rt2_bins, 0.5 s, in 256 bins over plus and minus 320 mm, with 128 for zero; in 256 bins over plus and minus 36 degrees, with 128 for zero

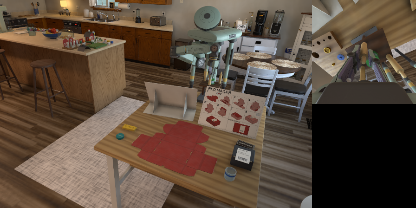R 440 323 262, 0 0 -100, -13 -99 0, 20. Base. Camera 1957 1320 927, -59 -66 -48, -75 66 2

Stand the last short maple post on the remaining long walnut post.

0 128 128 124 128 128 128 234 128 128 128
